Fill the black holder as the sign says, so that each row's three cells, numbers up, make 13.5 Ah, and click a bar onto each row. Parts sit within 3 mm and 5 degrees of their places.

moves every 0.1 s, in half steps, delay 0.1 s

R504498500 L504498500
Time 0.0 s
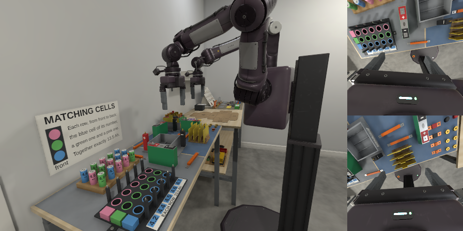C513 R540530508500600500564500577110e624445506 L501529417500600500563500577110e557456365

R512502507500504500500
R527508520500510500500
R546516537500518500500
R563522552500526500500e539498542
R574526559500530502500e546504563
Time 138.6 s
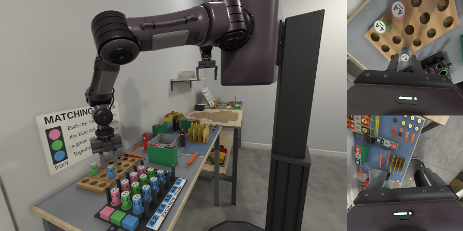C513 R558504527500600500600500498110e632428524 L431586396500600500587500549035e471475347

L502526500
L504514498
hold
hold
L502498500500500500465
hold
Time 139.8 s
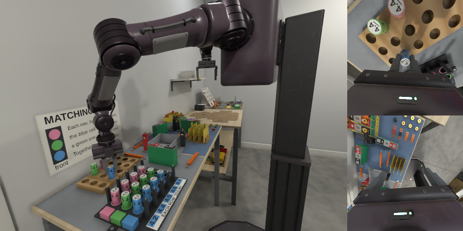C513 R558504527500600500600500498110e632428524 L431591396500600500587500549025e470478350

L500454500500516500500
L504440498500534500500
L510422498500552500500
L520414498500564500500
L540432498500568500500e510464470
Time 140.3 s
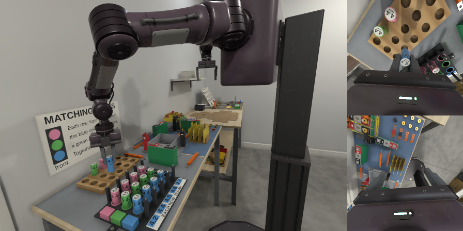C513 R558504527500600500600499498110e632428524 L432577396500600500596500527025e471471344

L562462498500566500500e514476468
L578482496500568500500e514488470
L586492496500570498500
L594496497500570498500
L600498495500570500500
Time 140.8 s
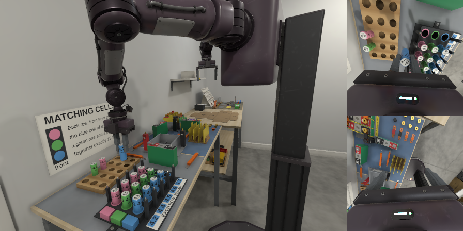C513 R558504527500600500600500498110e632428524 L449567395500600500593500462025e476466334

L600498495500570500500
L594498497500570500500
L580500498500570498500
L568504498500568498500
L568508498500556500500e498500504
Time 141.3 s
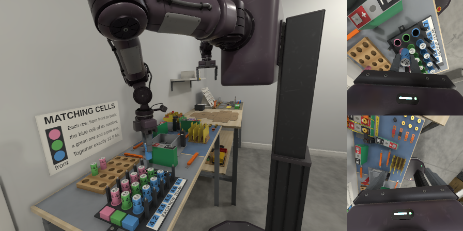C513 R558504527500600500600500498110e632428524 L474567395500600500548500412025e480466328

L570514496500538500500e496502510
L554530496500520500500
L534546498
L514548500
L504542498
